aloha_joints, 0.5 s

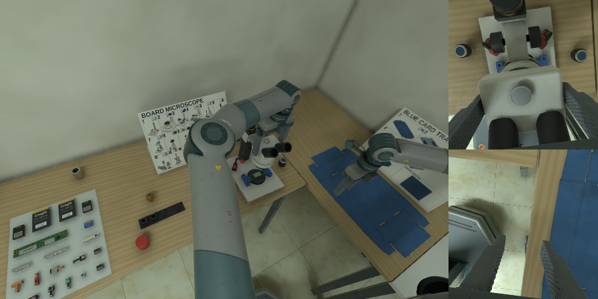R joints 80 69 -84 128 -95 90 -131, 458 -358 172, 0 0 -100, 17 -98 0, 53. L joints 100 -2 -101 64 104 -84 75, 671 -103 249, 0 -1 -100, 18 -98 1, 109. Torso joints 752. Base. Camera 190 273 909, 59 -24 -77, -28 -96 8
[1.745, -0.035, -1.755, 1.122, 1.809, -1.466, 1.311, 0.85, 1.394, 1.201, -1.462, 2.237, -1.660, 1.570, -2.283, 0.41, 0.752, 0.000, 0.000, 0.000]

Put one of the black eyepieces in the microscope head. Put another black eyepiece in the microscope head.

[1.743, -0.037, -1.755, 1.118, 1.809, -1.469, 1.309, 0.90, 1.394, 1.200, -1.462, 2.236, -1.660, 1.570, -2.284, 0.41, 0.752, 0.000, 0.000, 0.000]
